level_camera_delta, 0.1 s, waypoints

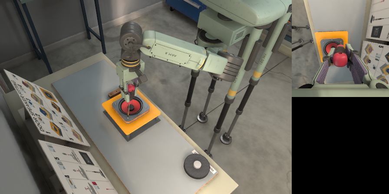R -57 675 607, -6 100 -5, -81 -7 -58, 28. Base. Camera 921, 0 75 66, 100 0 0

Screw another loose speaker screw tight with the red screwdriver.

R500504500500501500491 B500500500
